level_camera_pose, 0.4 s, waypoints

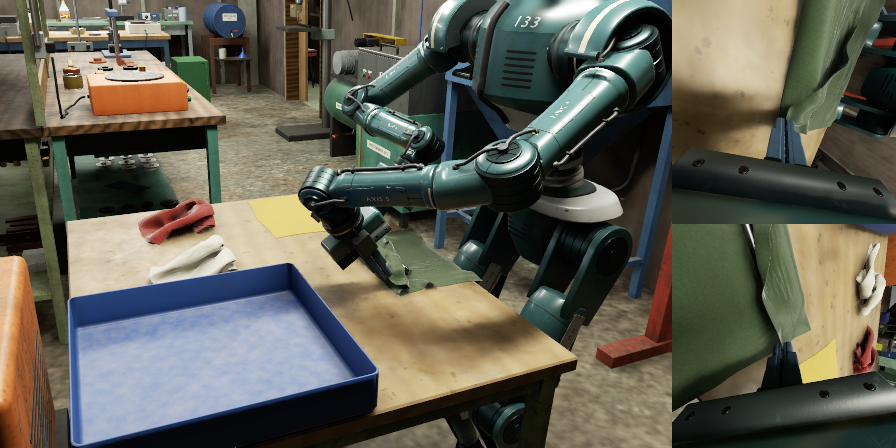R 77 482 1219, -59 77 -25, -70 -64 -31, 2. L 92 487 992, 54 81 22, 75 -58 31, 2. Base. Camera 518, 1 37 93, 100 -2 0
R519620555441577475430436469002 L523622498554581522575442531002 B500500500

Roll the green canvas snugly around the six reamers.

R519620555441577475430436469000 L523619497539590516584457534000
